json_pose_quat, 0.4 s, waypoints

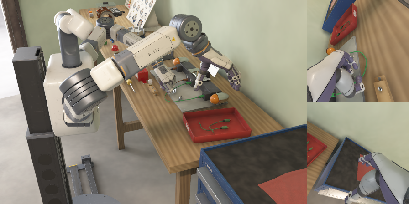R 502 -397 357, 0 0 -100, 100 0 0, 96, tips 15 -12 123, 21 106 124, 4 106 125, -13 107 122, -28 104 102. L 477 210 14, 19 9 -98, -40 92 1, 9, tips 17 -30 106, 17 -65 108, 6 -43 74, -10 -40 66, -21 -39 60. Base. Camera 167 -1274 839, 14 85 -50, 99 -17 -2
{"right": {"position": [0.502, -0.397, 0.357], "rotation": [0.000, -0.707, -0.707, 0.000], "gripper": 0.096, "thumb": [0.015, -0.012, 0.123], "index": [0.021, 0.106, 0.124], "middle": [0.004, 0.106, 0.125], "ring": [-0.013, 0.107, 0.122], "little": [-0.028, 0.104, 0.102]}, "left": {"position": [0.477, 0.210, 0.014], "rotation": [0.105, -0.205, 0.973, 0.025], "gripper": 0.009, "thumb": [0.017, -0.030, 0.106], "index": [0.017, -0.065, 0.108], "middle": [0.006, -0.043, 0.074], "ring": [-0.010, -0.040, 0.066], "little": [-0.021, -0.039, 0.060]}, "base": [0.000, 0.000, 0.000]}

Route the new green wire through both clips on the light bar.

{"right": {"position": [0.503, -0.396, 0.357]}, "left": {"position": [0.476, 0.209, -0.012], "rotation": [0.100, -0.208, 0.973, 0.020], "index": [0.017, -0.065, 0.107], "middle": [0.006, -0.043, 0.073], "little": [-0.021, -0.039, 0.059]}}
